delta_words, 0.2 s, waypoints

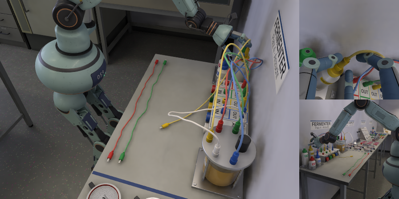R 410 557 904, 84 33 -43, -41 -12 -90, 35, tips 0 -24 147, 21 12 147, -25 14 147. Base. Camera 756, -1 69 72, 100 1 0

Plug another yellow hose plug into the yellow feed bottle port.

R left 22 up 14 away 10 ccw 1 tipleft 1 close 2t500499500i500499500m503498500
